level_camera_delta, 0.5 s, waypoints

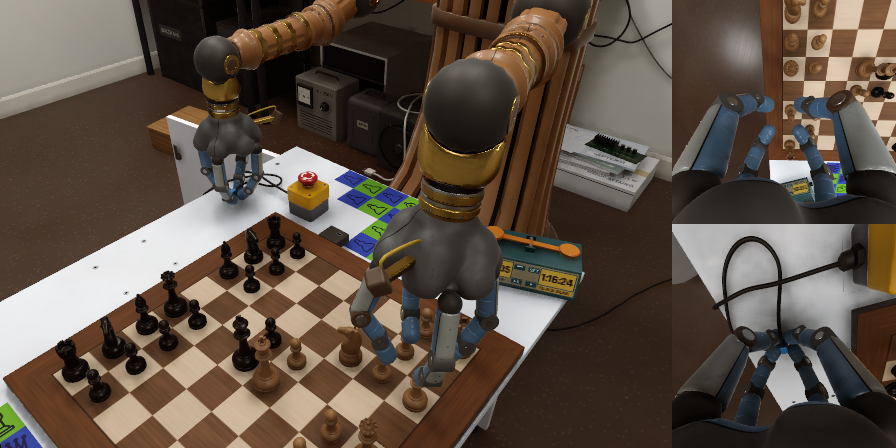R -213 623 949, 0 100 1, -22 1 -98, 14, tips 0 -14 179, 14 0 178, 1 19 179, -16 -1 179. L 92 479 402, -9 98 -15, -99 -10 -7, 46, tips 0 33 179, 33 0 179, 0 -33 179, -33 0 178. Camera 653, 0 60 80, 100 0 0

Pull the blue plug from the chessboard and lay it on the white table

R507504479499500500486t500506497i493500496m499490495r509501495 L500500500501500501501i500500500m500499499r500500500
